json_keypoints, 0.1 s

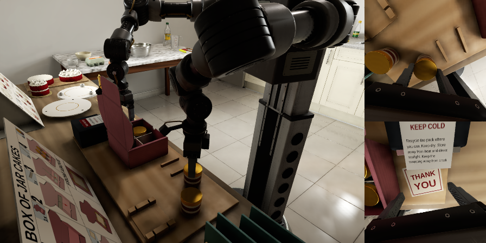R 551 -219 72, 0 0 -100, 47 -88 0, 110. L 395 200 74, 0 0 -100, -47 -88 0, 55. Base. Camera 626 727 528, -31 -83 -46, -94 34 1
{"right": {"points": [551.1, -218.3, 191.8, 520.5, -161.2, 71.6, 581.4, -276.1, 71.9]}, "left": {"points": [395.1, 199.4, 194.3, 377.0, 166.6, 74.3, 412.2, 233.0, 74.4]}, "base": [0.0, 0.0, 0.000]}

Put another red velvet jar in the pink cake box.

{"right": {"points": [550.9, -218.1, 191.9, 520.4, -161.1, 71.8, 581.2, -275.9, 72.1]}, "left": {"points": [395.1, 199.5, 207.2, 379.7, 171.5, 87.1, 409.8, 228.3, 87.2]}}
